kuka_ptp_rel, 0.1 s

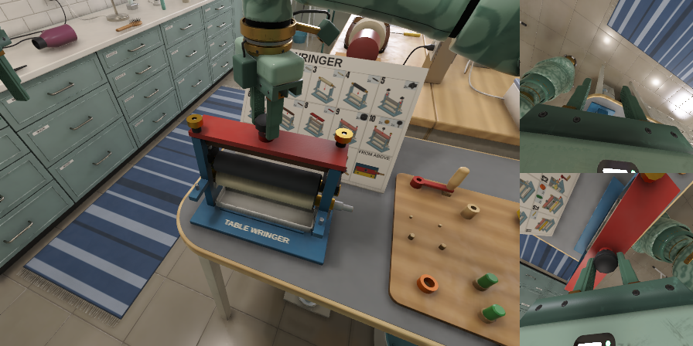R joints 119 -1 -94 64 -109 115 82, 529 44 258, -1 1 -100, -82 -58 0, 38. L joints 141 64 -117 83 -121 127 -117, 496 465 286, 0 1 -100, 100 5 0, 54. Torso joints 261. Base. Head 7 45. Camera 179 12 497, 70 8 -71, 12 -99 0

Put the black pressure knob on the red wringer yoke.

R: PTP_REL {A1 -0.47, A2 0.09, A3 0.80, A4 0.08, A5 -0.96, A6 0.40, A7 11.22}
R: GRIP(28.1)
L: PTP_REL {A1 0.04, A2 0.05, A3 -0.01, A4 0.05, A5 -0.02, A6 0.02, A7 -0.01}
